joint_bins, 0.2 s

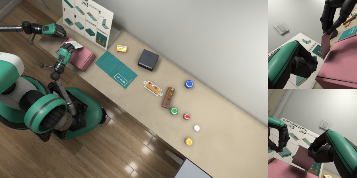R joints 4 13 -55 132 -61 -50 62, 418 63 174, 78 29 -55, 58 1 82, 0, tips 15 43 124, 20 53 125, 4 52 126, -13 48 122, -27 50 109. L joints 96 85 -112 123 5 15 67, 460 164 131, 37 -50 -78, -45 64 -62, 0, tips 13 -38 122, 21 -45 124, 4 -47 124, -13 -51 121, -28 -53 109. Torso joints 233. Base. Camera 243 -583 1162, 18 13 -97, 58 -81 0

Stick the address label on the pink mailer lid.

121 132 125 127 117 130 137 0 128 128 128 128 128 128 128 128 128 128 128 128 128 128 128 128 128 128 128 128 128 128 0 128 134 131 128 125 130 128 126 129 128 128 128 128 128 128 128 128 128 128
